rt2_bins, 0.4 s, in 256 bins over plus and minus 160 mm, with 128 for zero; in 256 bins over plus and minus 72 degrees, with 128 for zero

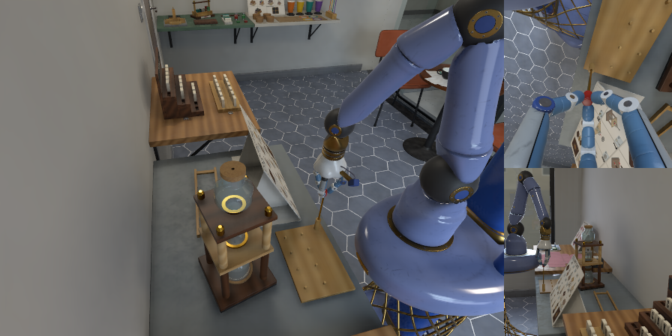R 240 -194 197, -6 -7 -100, 98 -20 -5, 11, tips 0 -15 146, 11 7 146, -11 7 146. Base. Camera 602 378 815, -17 -75 -64, -98 21 2

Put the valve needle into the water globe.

0 140 132 188 128 128 137 255 128 130 127 126 127 127 130 127 127 128 128 128
